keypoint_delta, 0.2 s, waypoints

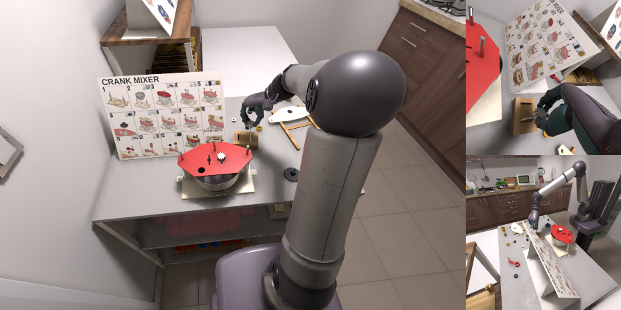R 69 514 562, -1 100 0, -84 -1 55, 15, tips 15 32 124, 24 63 125, 6 61 125, -10 40 61, -21 40 55. Base. Camera 634, 0 78 62, 100 0 0

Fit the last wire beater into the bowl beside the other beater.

R500500500487500508512500492t502514496i499493498m500495498r500501496l500500497
